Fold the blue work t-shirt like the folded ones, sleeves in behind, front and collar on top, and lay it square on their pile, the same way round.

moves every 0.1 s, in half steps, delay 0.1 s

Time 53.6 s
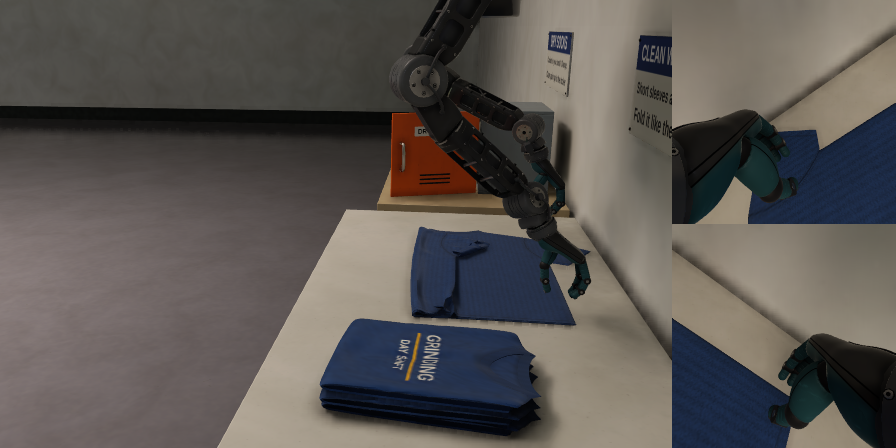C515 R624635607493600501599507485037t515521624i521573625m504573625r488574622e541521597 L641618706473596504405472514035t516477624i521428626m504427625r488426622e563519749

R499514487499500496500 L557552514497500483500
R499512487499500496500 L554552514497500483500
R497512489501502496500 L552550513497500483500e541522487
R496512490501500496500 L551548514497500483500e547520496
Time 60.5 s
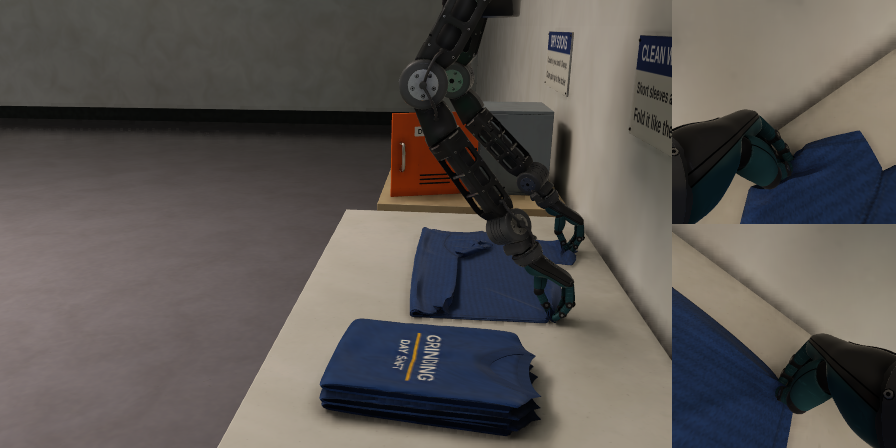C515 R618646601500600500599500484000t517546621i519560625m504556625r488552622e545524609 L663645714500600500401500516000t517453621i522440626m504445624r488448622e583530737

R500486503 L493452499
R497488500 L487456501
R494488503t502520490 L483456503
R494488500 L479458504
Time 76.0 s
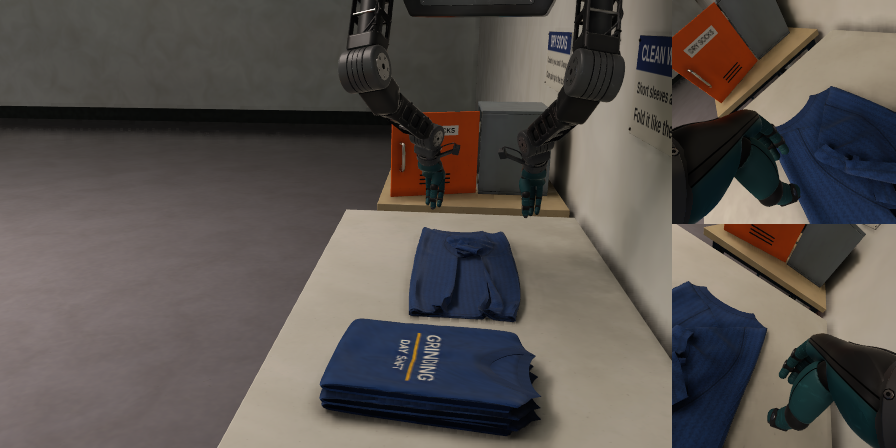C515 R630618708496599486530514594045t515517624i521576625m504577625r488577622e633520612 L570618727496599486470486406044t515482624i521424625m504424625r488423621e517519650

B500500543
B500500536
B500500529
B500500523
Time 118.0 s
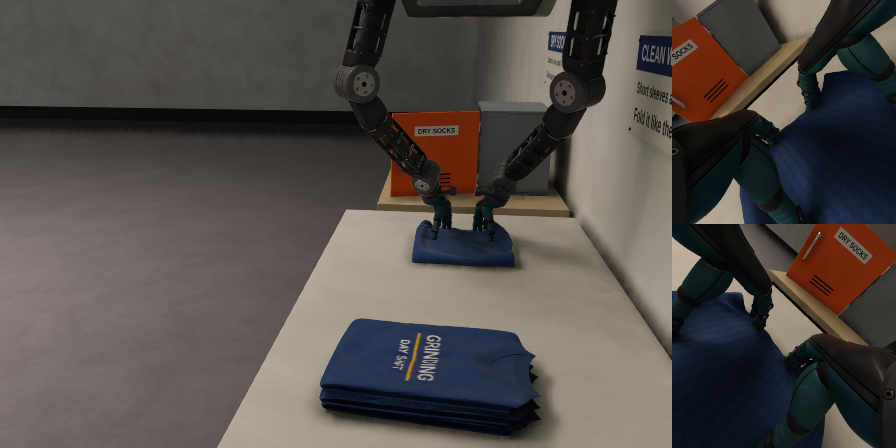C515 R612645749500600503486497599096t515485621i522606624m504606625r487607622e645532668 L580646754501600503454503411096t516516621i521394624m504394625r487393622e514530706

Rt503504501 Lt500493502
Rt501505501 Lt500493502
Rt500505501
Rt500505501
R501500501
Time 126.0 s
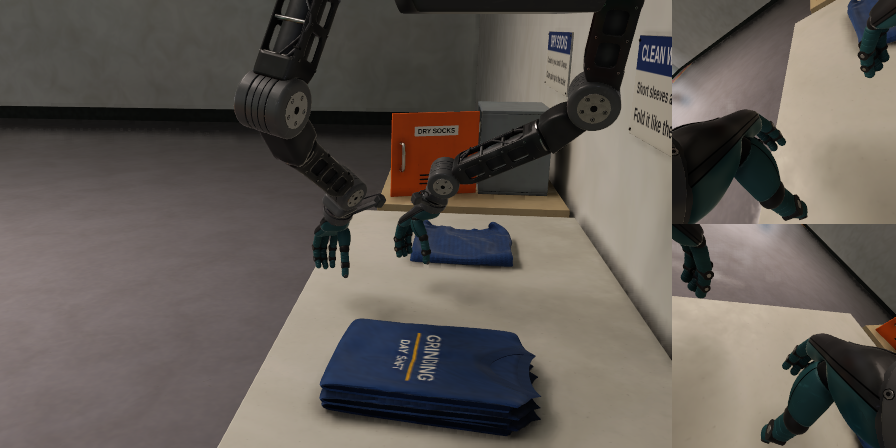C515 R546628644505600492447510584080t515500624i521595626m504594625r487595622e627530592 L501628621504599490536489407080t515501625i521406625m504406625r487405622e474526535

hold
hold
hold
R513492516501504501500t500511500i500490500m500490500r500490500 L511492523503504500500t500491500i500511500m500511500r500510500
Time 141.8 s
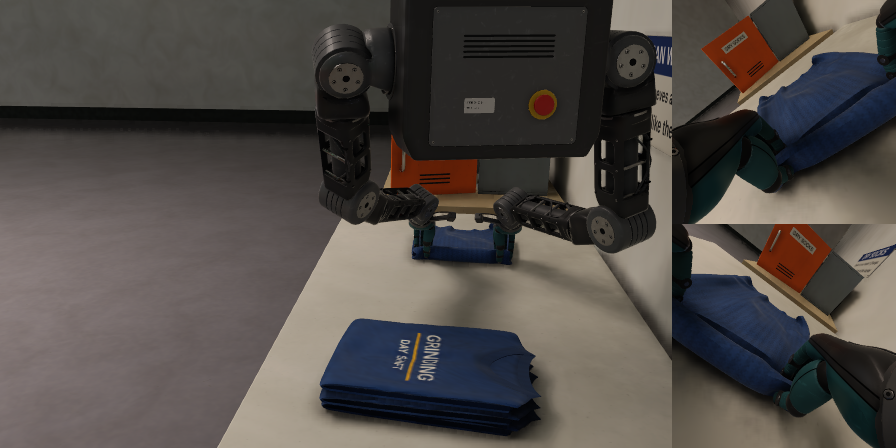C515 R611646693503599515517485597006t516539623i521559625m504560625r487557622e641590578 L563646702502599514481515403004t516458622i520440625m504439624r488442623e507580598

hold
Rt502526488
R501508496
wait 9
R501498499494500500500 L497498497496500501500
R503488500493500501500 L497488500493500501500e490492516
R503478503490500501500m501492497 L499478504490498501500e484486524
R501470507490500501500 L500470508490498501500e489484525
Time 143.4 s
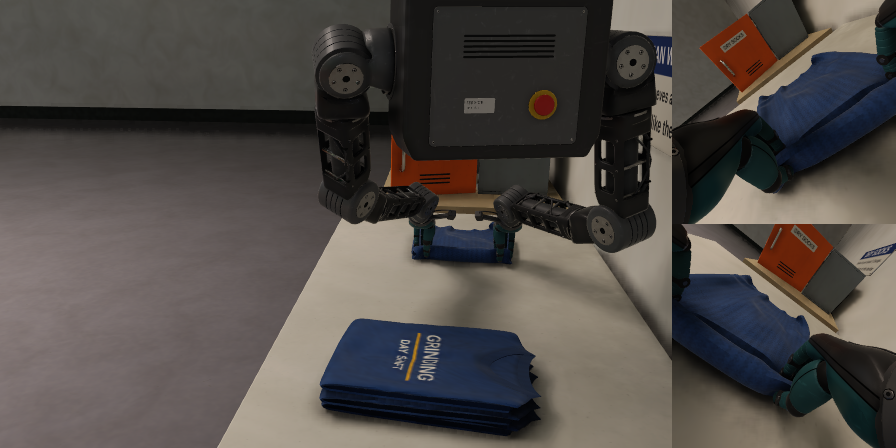C515 R611645693502599512517488598005t516539623i522559625m504560625r487556623e642590579 L562645701502599512481512403004t516458622i520440625m505440624r487442622e506579599

R503464511490500501500 L501466510490500501500e496484521
R503462514492500503500m500492497 L503464511490500501500
R503464514490500501500 L503462514490500501500
R503466517490502501500t502526488 L503462517490500501500
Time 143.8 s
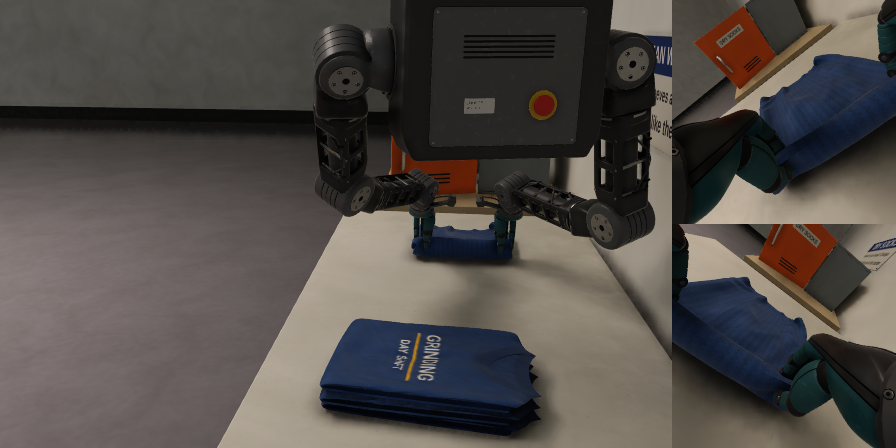C515 R611638694501600506517494598005t517539623i522559625m504559625r488556622e643589583 L562639703501600506482506402003t516458622i520440625m505440624r488442622e505576604

R504466518490502501500i498483493r500498499 L501466518492500503500e503474531
R504468518492500503500 L503470517492500503500e498470535
R504472518492500503500 L503474517493498501500e497470534
R504478516493500501500 L503478514493500501500e500474528
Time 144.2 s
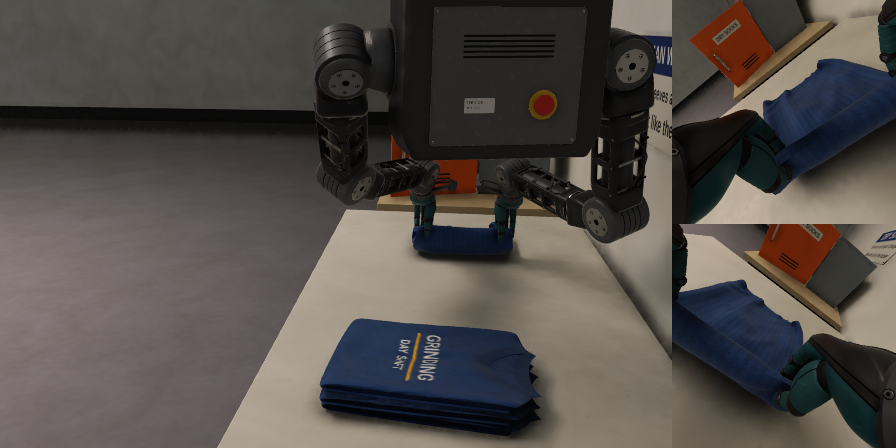C515 R612631697500600499518501598005t516539623i520559625m504559625r487556622e642587589 L563632706499600499482499402003t516458622i520440625m505440624r488442622e505571610

R500486508 L500486508e501484516
L500494503497500500500e501492507
hold
hold
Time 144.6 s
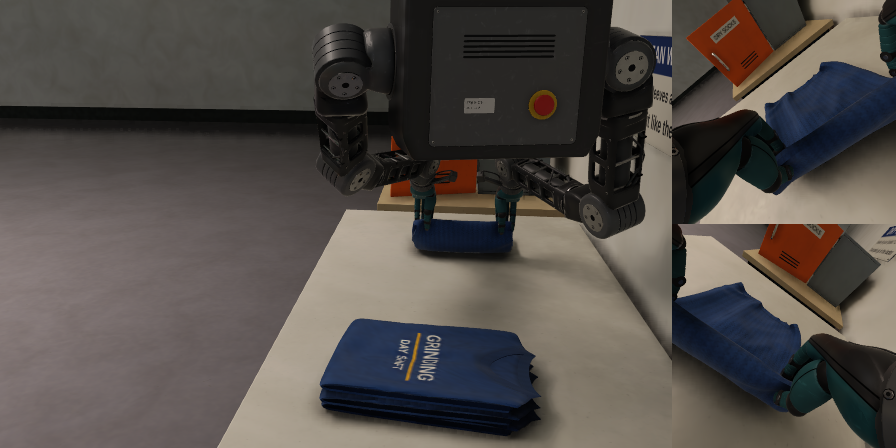C515 R612628699499600496518504598005t516539623i520559625m504559625r487556622e642586592 L563629708499600496482496402003t516458622i520440625m505440624r488442622e505567613

hold
hold
R500496500 L500496500
R500488500e501486501 L500488500e500488500
R501478501e501474501 L500478500e500476500
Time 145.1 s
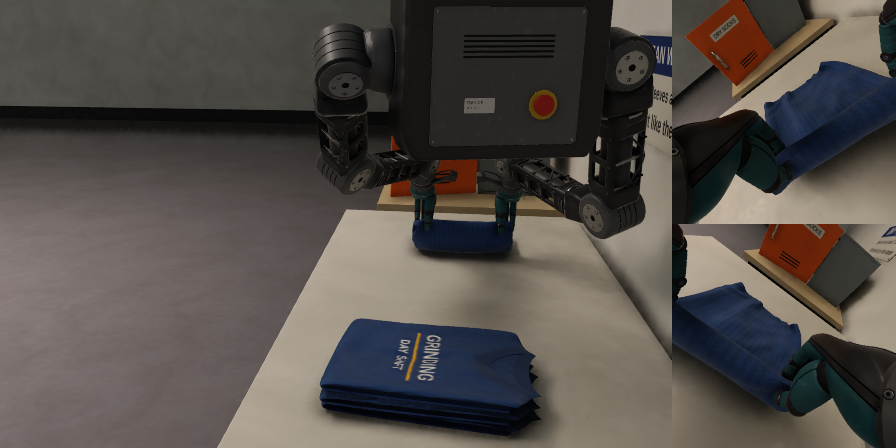C515 R612628699499600496518504598005t516539623i520559625m504559625r487556622e642587592 L563628708499600495482495402003t516458622i520440625m505440624r488442622e505567613

R501468501e500464500 L501468501e501466499
R500462500e500460500 L500462500e500462500
R499454499e500456500 L500452500e499458499
R500446500e500454503 L499444501e497456500
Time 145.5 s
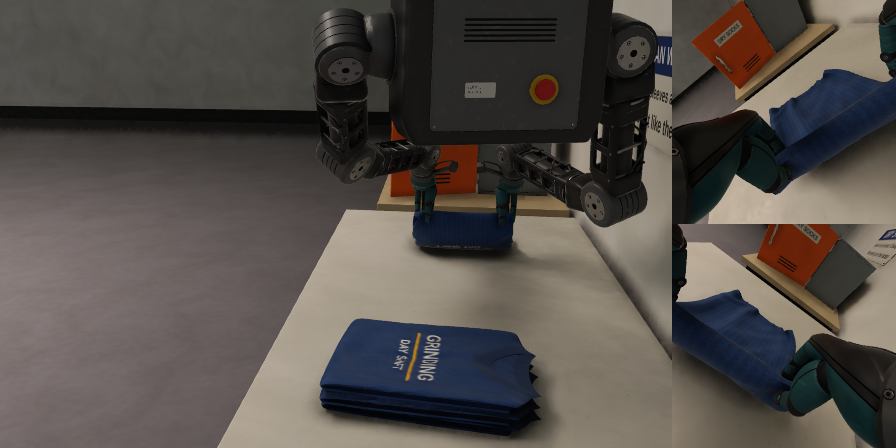C515 R612620699499600496518504598005t516539623i520559625m504559625r487556622e642580593 L563621708499600496482495402003t516458622i520440625m505440624r488442622e505561613

R500446500e500456503 L500446500e497456500
R501452501e499456501 L500454500e497456500
R500458500e500456500 L500458500e500456500
R500458500e500456500 L500458500e500456500
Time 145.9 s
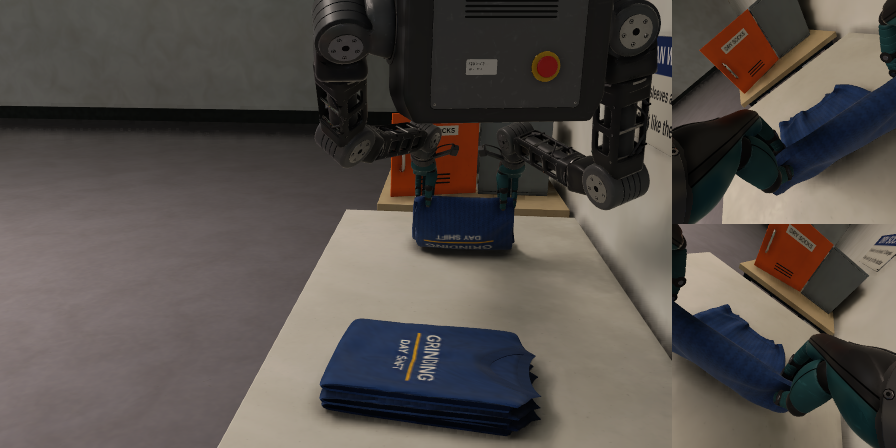C515 R612610699499600496518504598005t516539623i520559625m504559625r487556622e642571593 L563611708499600496482495402003t516458622i520440625m505440624r488442622e505552613

R500456500e500456500 L501454501e499456499
R500456500e500456500 L500458500e499458499
R500458500e500456500 L499460501e500458500
R500458500e500456500 L500458500e499458499
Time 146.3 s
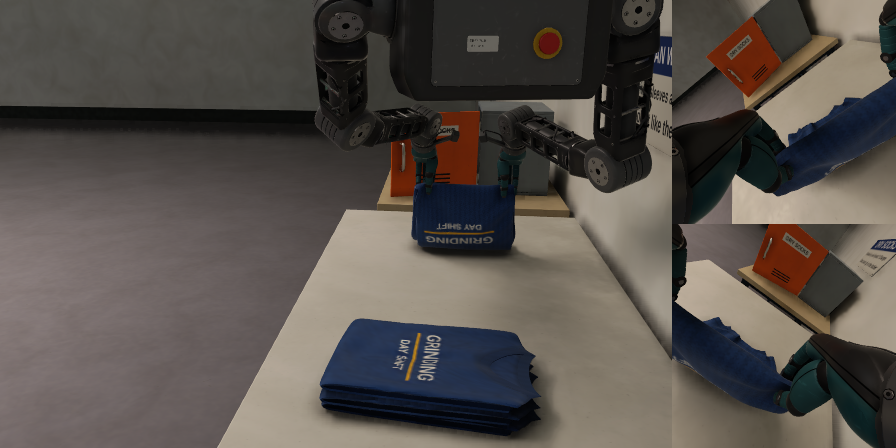C515 R612601699499600496518504598005t516539623i520559625m504559625r487555622e642562593 L563602708499600496482496402003t516458622i520440625m505440624r488442622e505543614

R500458500e500456500 L500456500e500458500
R500458500e500456500 L500456500e499458499
R500456500e500456500 L500456500e499458499
R500456500e500456500 L500456500e500456500
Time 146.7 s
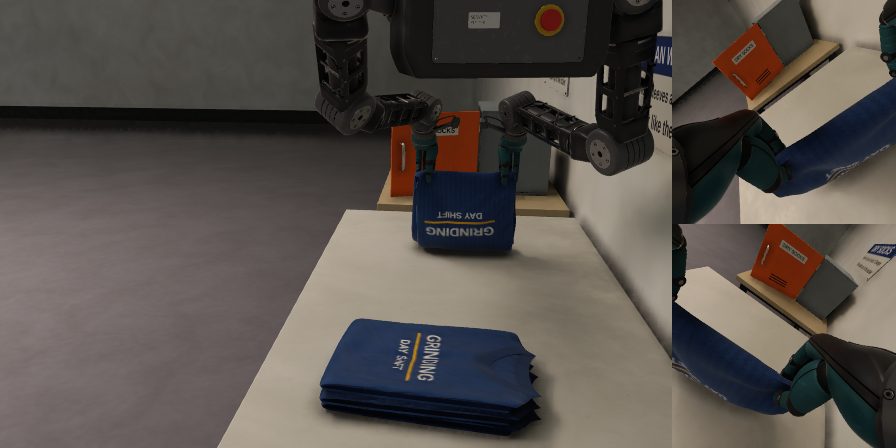C515 R612593699499600496518504598005t516539623i520559625m504559625r487555622e642554593 L563593708499600496482495402003t516458622i520440625m505440624r488442622e505535613

R500454500e499456501 L500456500e500456500
R500458500e499456501 L500458500e500456500
R500456500e500456500 L500456500e500456500
R500456500e500456500 L500456500e500456500
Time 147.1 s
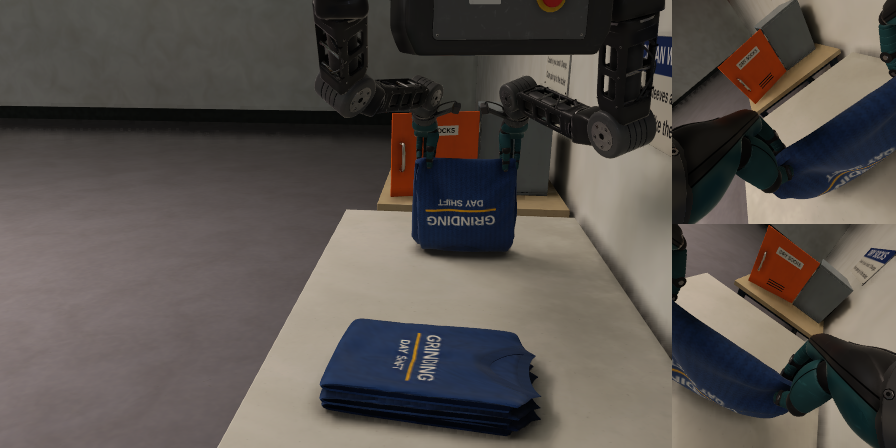C515 R612584699499600496518504598005t516539623i520559625m504559625r487555622e642545593 L563584708499600496482495402003t516458622i520440625m505440624r488442622e505526613

R500458500e500456500 L500458500e500456500
R500456500e500456500 L500456500e500456500
R500458500e500456500 L500456500e500456500
R500456500e500456500 L500456503e500456500
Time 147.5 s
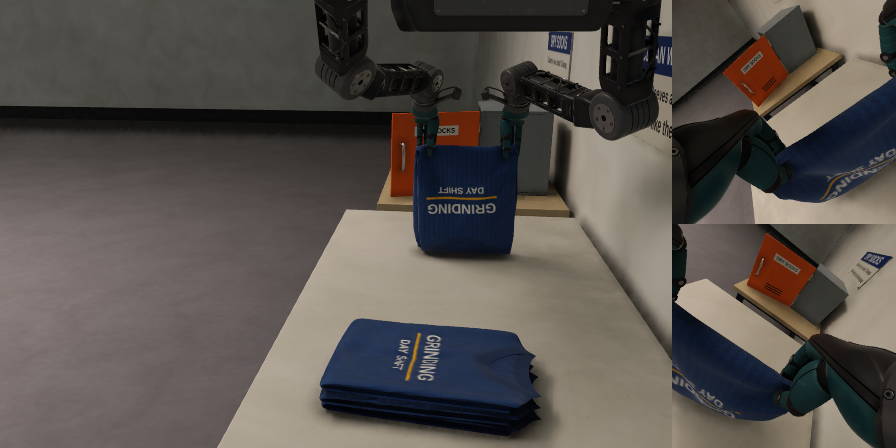C515 R612575699499600496518504598005t516539623i520559625m504559625r487555622e642536593 L563575708499600495482495402003t516458622i520440625m505440624r488443622e505517613

R500456500e499456501 L500456500e500456500
R500456500e500456500 L500456500e499456499
R501456501e499456501 L500456500e499456499
R500460500e500456500 L500460500e500456500
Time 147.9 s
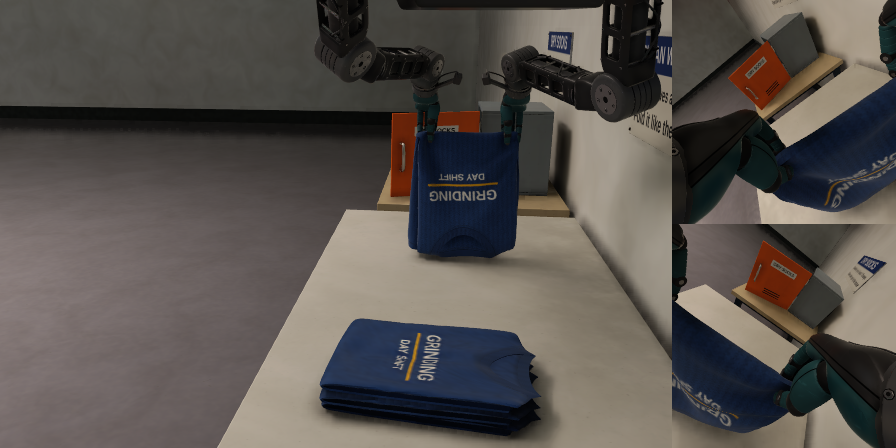C515 R612566699499600496518504598005t516539623i520559625m504559625r487555622e642527593 L563567708499600496482495402003t516458622i520440625m505440624r488443622e505508613

R500466500e500456500 L500466500e501456499
R500476500e499464499 L500474500e503466500
R501484499e499480499 L500486500e501480499
L500494500
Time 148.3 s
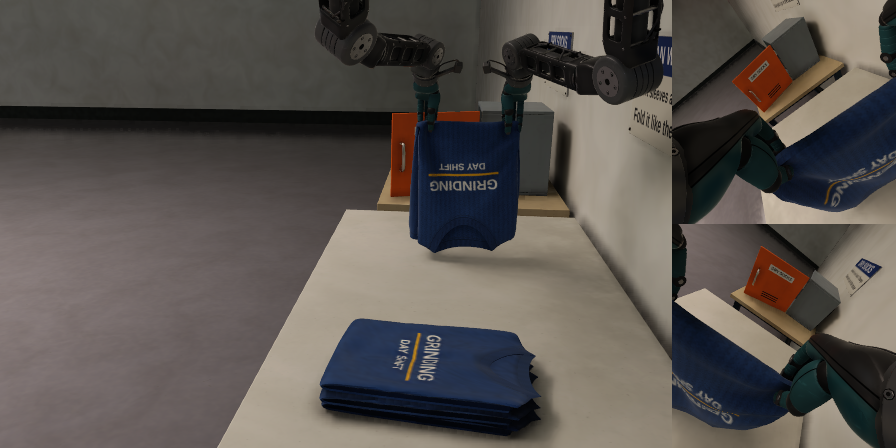C515 R612560699499600496518504598005t516539623i520559625m504559625r487555622e642518593 L563560708499600496482496402003t516458622i520440625m505440624r488443622e505499613

hold
hold
hold
hold
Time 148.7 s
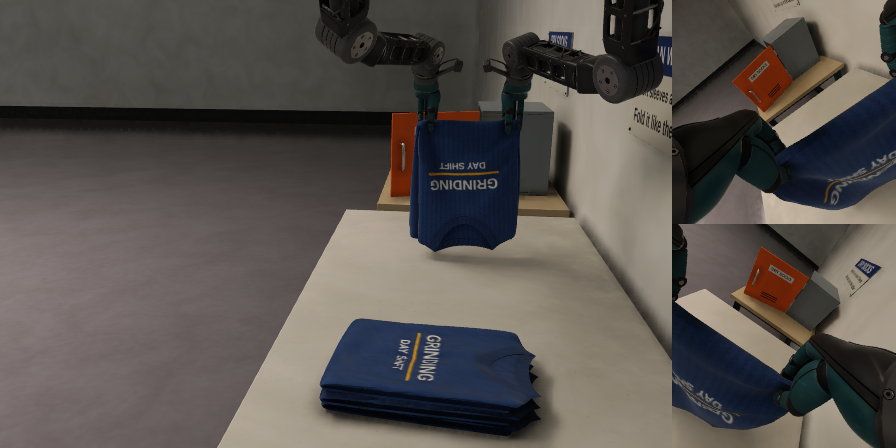C515 R612559699499600496518504598005t516539623i520559625m504559625r487555622e642518592 L563560708499600496482495402003t516458622i520440625m505440624r488443622e505498613

hold
hold
hold
hold
hold
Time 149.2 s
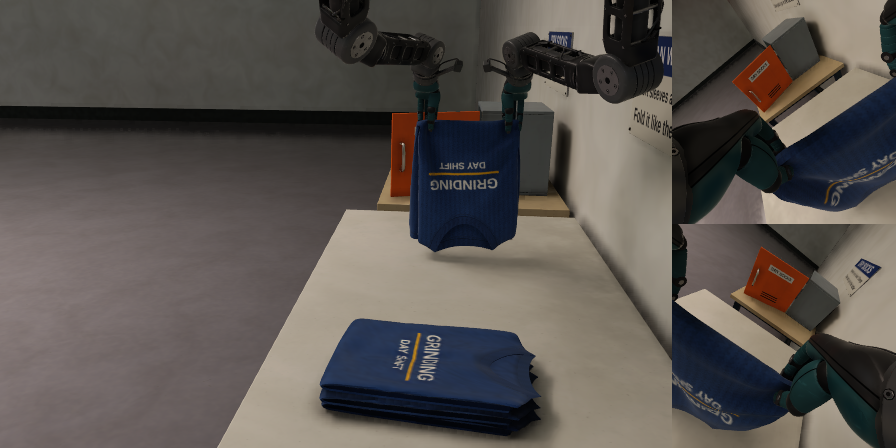C515 R612559699499600496518504598005t516539623i520559625m504559625r487555622e642518592 L563560708499600496482495402003t516458622i520440625m505440624r488443622e505498613

hold
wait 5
R501500501
B499500504
B498500511
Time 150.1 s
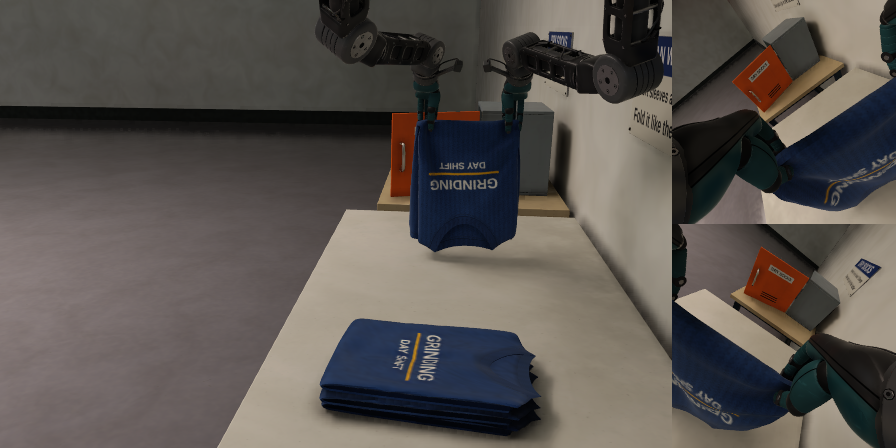C515 R612559699499600496518504598005t516539623i520559625m504559625r487555622e642518592 L563560708499600496482495402003t516458622i520440625m505440624r488443622e505498613

L500500500 B497501521
B496501530
B494501538
B493502545
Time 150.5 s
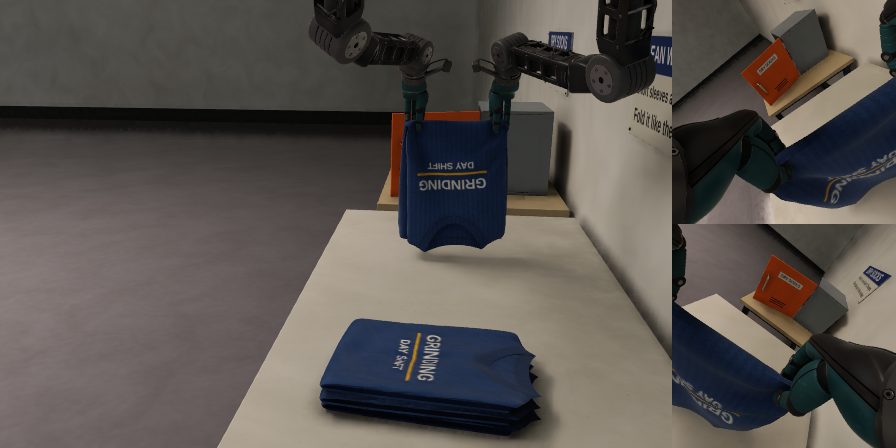C515 R603559701499600496511504599005t516539623i520559625m504559625r487555622e640518595 L553560706499600495489495401003t516458622i520440625m505440624r488443622e502498609

B492503553
B491503560
B491504567
B490505572
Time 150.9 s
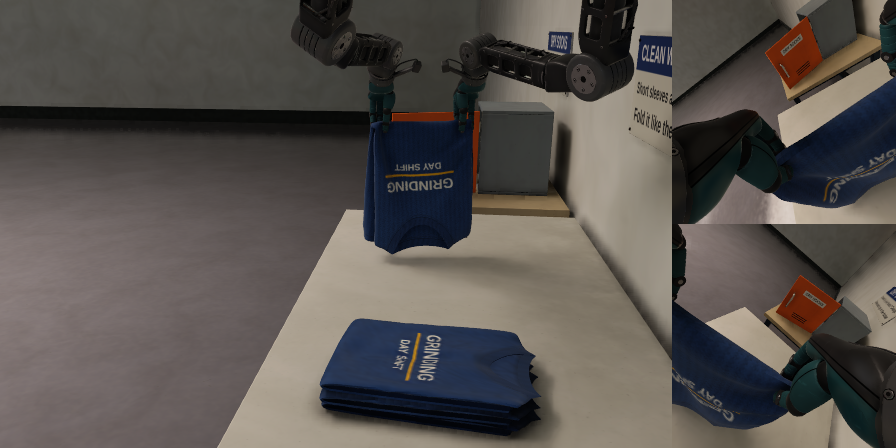C515 R579559701500600496496504600005t516539623i520559625m504559625r487555622e632518602 L529560699500600495504495400003t516458622i520440625m505440624r488443622e494498596

B490506577
B490506581
B490507584
B490507586
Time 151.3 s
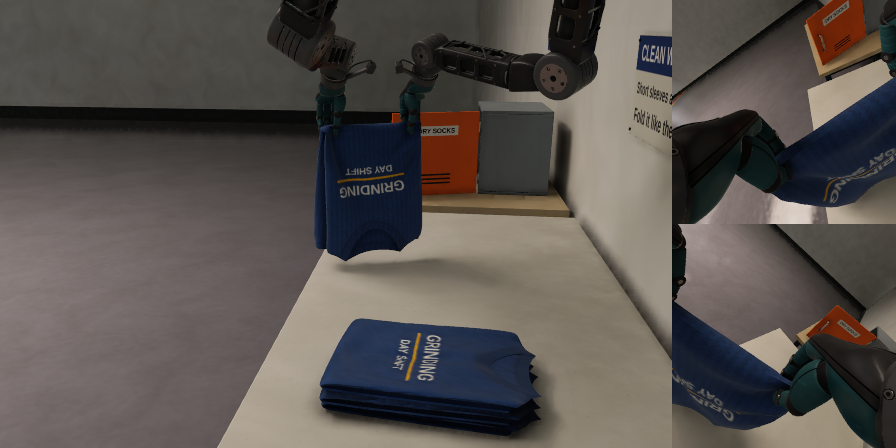C515 R543559696501600496474504596004t517539623i520559625m504559625r487555622e618518611 L495560682501600496526495404003t516458622i520440625m505440624r488443622e484498575

B491508588
B492508589
B493508588
Lt503478490 B494508587
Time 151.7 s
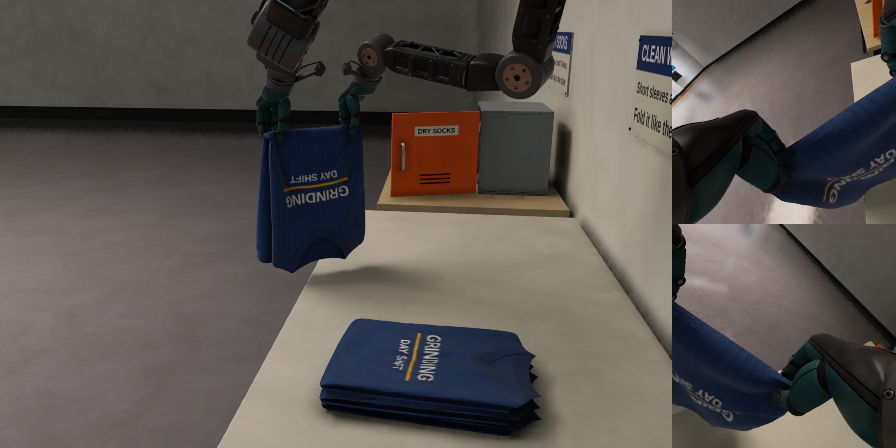C515 R505559681502600496451504587004t518540623i520559625m504559625r487555622e599518617 L462560656502600496549495413003t516458622i520440625m505440624r488443622e478498550

B495508585
Rr500499500 B496507582
Lm500507498 B497507578
Lr500502500 B498506573
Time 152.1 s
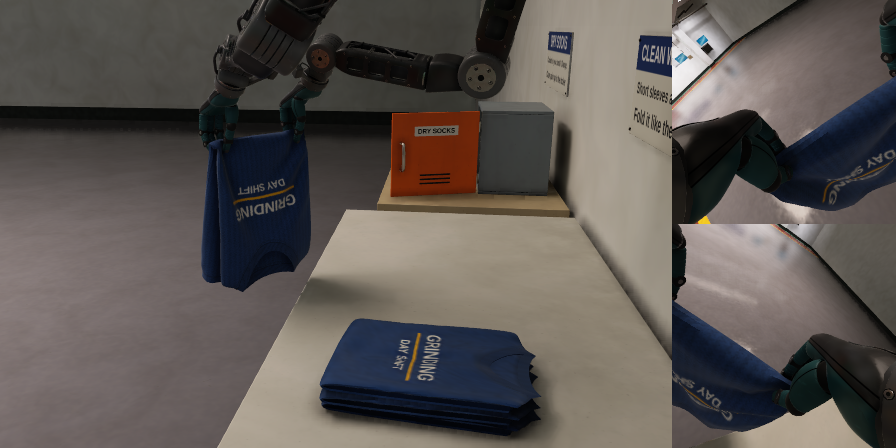C515 R472559659503600497432504573004t518540623i520559625m504558625r487555622e578518619 L436560625503600497568495427003t515458622i520440625m505440624r488443622e477498525

B498505568
Li500516494m500508497 B498504562
Lt503477489r500502499 B499504555
B500503547
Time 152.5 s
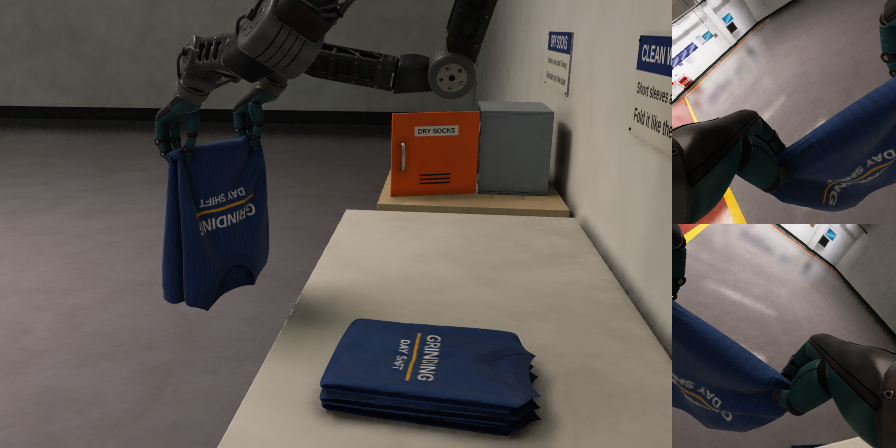C515 R450559638504600498419504559004t519540623i520559625m504558625r487554622e561518618 L421560597504600497581495441003t515458622i520440625m504440625r487443622e480498506

B500503540
Li500517494 B499502532
B499501523
B500500514
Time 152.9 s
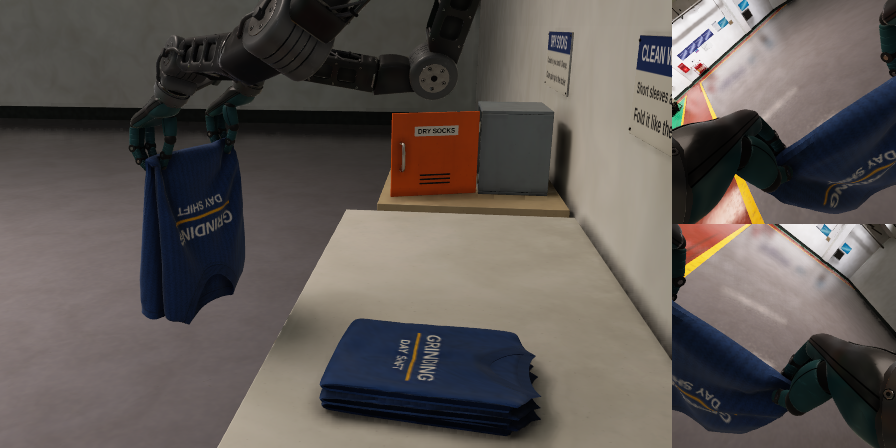C515 R439559624504600498413504550004t519540623i520559625m504558625r487554622e550518616 L414560580504600498587495450003t515458622i520440625m504440625r487443622e484498495

hold
Lm500508497
hold
hold
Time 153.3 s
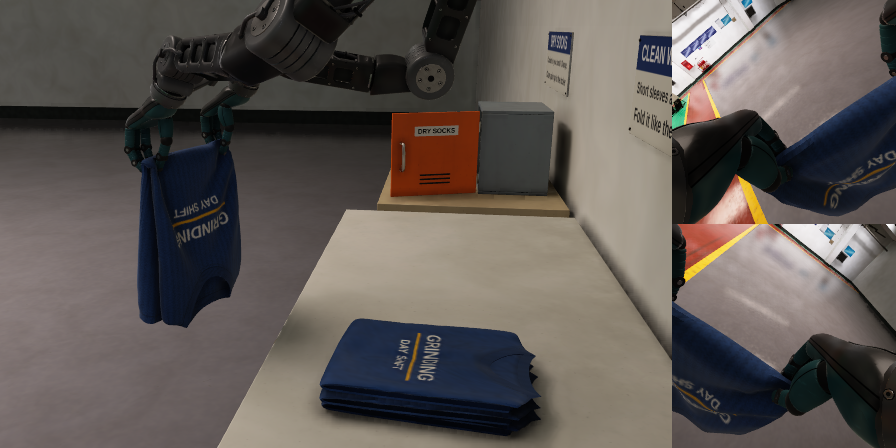C515 R437559622504600498413504548004t519540623i520559625m504558625r487554622e548518616 L414560578504600498588495452003t515458622i520441625m504440625r487443622e485498493

Lr500502499
hold
hold
hold
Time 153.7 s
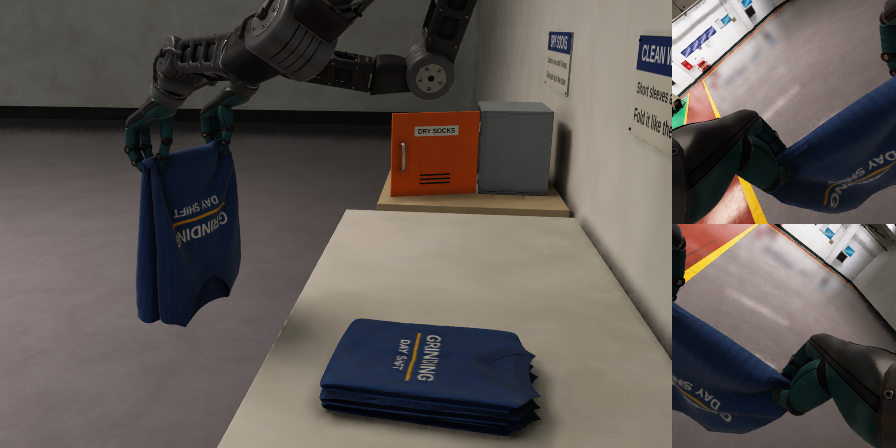C515 R437559622504600498413504548004t519540623i520559625m504558625r487554622e548518616 L413560578504600498588495452003t515458622i520441625m504440625r487444622e485498493

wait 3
L500500500
hold
R501500499 L501500499501500501500
R501500496501498501500 L504498496
R504500493500498500500 L507498493
R507500493 L509498492499498499500
R509498492499498499500 L510498490
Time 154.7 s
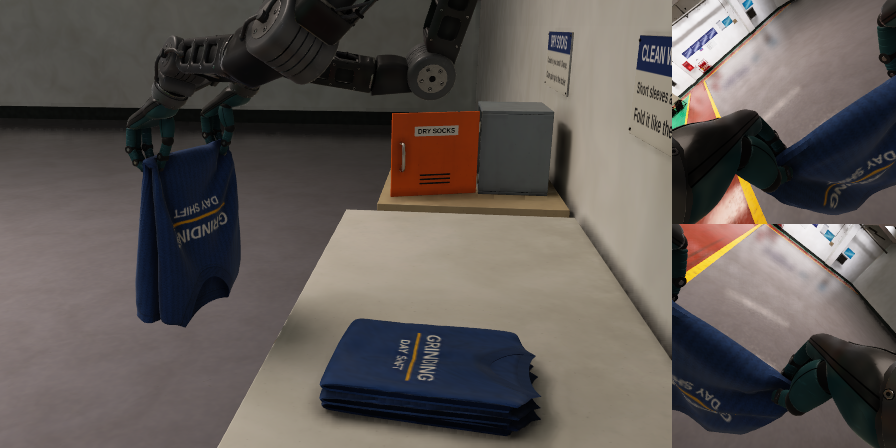C515 R438559621503600498412504548004t519540623i520559625m504558625r487554622e549518616 L414560577503600498588496452003t515458622i520441625m504440625r487444622e485499492

R511498489499498499500 L513498487500498497500
R513496484499498496500 L516498484499498496500
R516498484 L517498483499498496500
R516496482499498496500 L518496482499498496500
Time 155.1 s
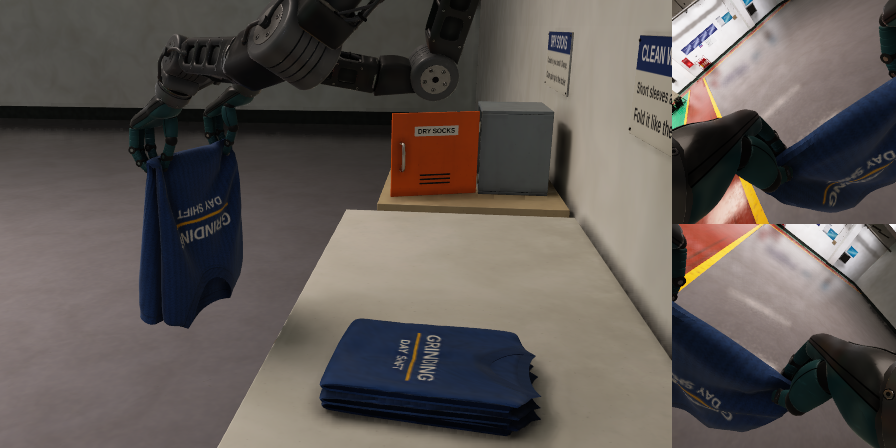C515 R440559619505600497412506547004t519540623i520559625m504558625r487554622e550518615 L417559575505600497588494453003t515458622i520441625m504440625r487444622e486501489

R518498482497498494500 L521496479499498496500t504476489
R521496479497498494500 L524496476496498496500
R523496477497496494500 L526498475496498496500i500517493
R524496476497496494500 L528496475497496494500
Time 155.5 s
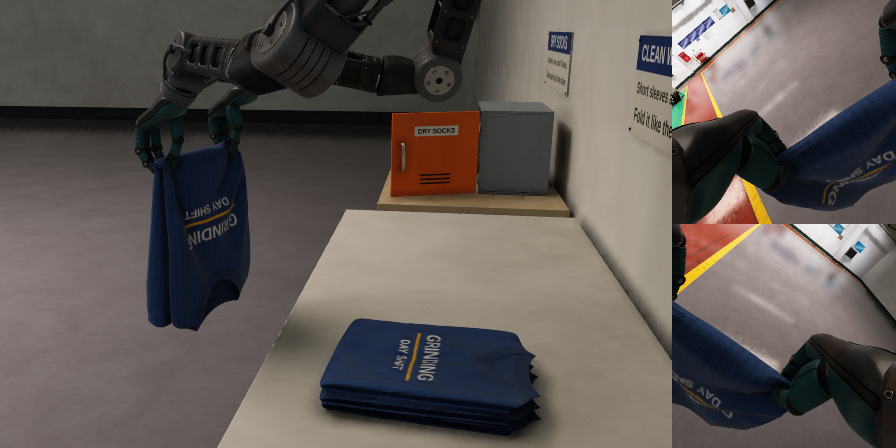C515 R444558615508600496411509546004t519540623i520559625m504558624r487554622e552519614 L421559571508600496589491454003t515458623i520440625m504440625r487444622e488504484

R524496476497496494500 L531496472497496492500r501502500
R527498473496498493500 L534496472496496493500
R528496472496498493500 L534498469496498493500m501509496
R533496470496496493500 L537496469496498493500
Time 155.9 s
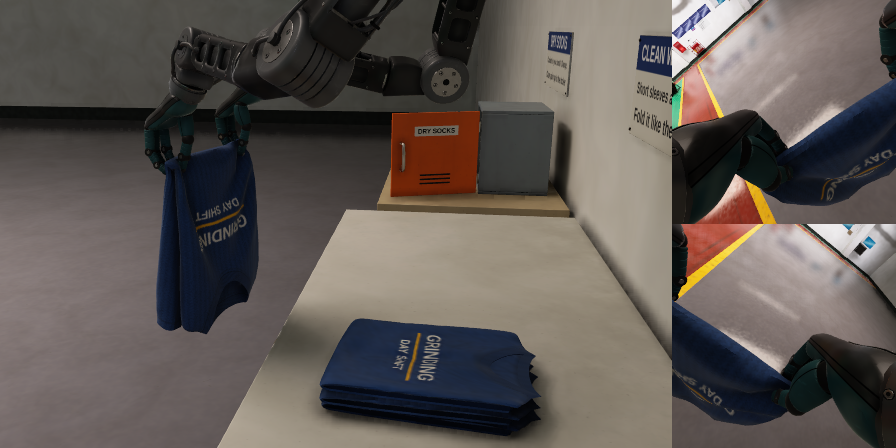C515 R449558610512599494411514543004t519540623i520559625m504558624r487554622e555520613 L428558565513599494589486457003t515458623i521441625m504440625r488444622e490506478

R534496469496496493500 L540496466497496492500
R535496470497496492500 L541496468497496492500
R537496469496496490500 L543496466494496491500
R538496468496496490500i500482493 L544494465494496491500e511506466
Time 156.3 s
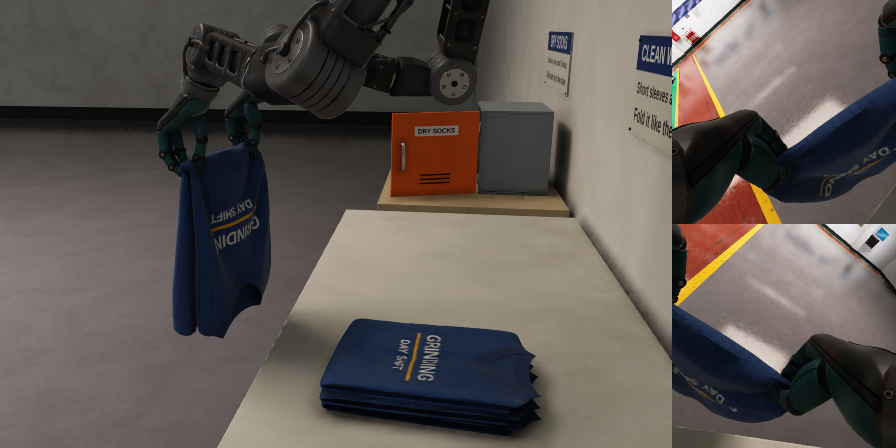C515 R456557604517598492411519541004t519540623i520559625m504558624r487554622e559520612 L436557558518598492589481459003t515459623i521441625m505440625r488444622e494509472

R540496466496496490500 L548496463496496490500
R543496466496494490500r500499500 L548496463496496490500
R544496468496494490500m500493497 L552498465496494490500
R544496468494496489500 L551496463496494490500
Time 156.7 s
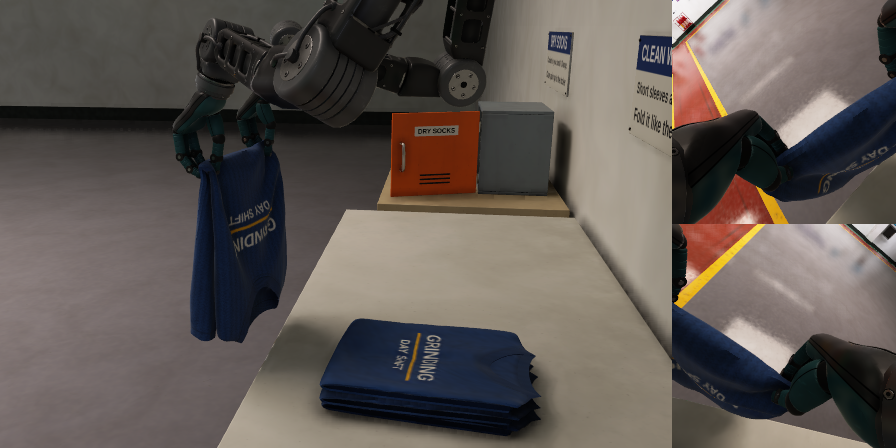C515 R465556597524597490411526537004t519540623i520559625m504558624r487554622e563521610 L446556551524597490589474463003t515459623i521441625m505440625r488444622e497511465

R547496465494496489500t500526487 L555496462496496487500
R548496463496496487500 L555496462496496487500
R552498465496494487500 L560498463496496487500
R551498466496494487500 L560498461494494489500r500502499
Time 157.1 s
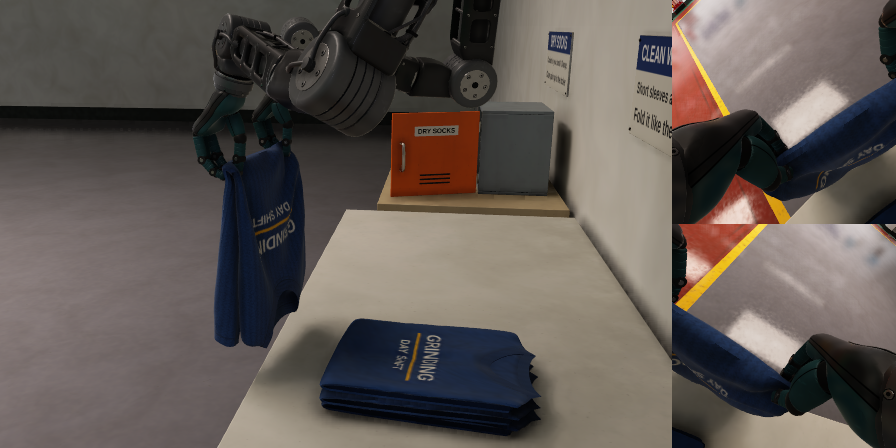C515 R475555590532594488412534533004t519539623i520559625m503557624r487553622e568522608 L457556544532594489588466466003t515459623i521441625m505440625r488444622e502513458

R554496466496494487500 L561496462493494487500
R555496465496496487500 L562496463494496486500
R555496465496496487500 L564496465496496487500m500508497
R557498466496494487500 L567498462496496487500e527500465
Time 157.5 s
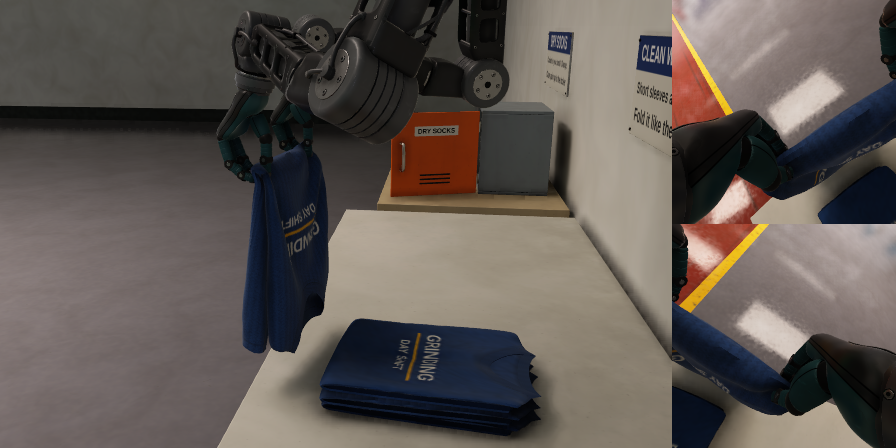C515 R486554583540591487414542529004t519539624i520559625m503557624r487553622e573522606 L470555536540591487586458471003t515459623i521441625m505441625r488444622e508514452

R558498465494494486500 L568498463494494486500e527500465
R559498466494494483500 L568498463494494483500
R561498468494496483500 L569498465494494483500
R561500468496496482500 L569498465494496483500
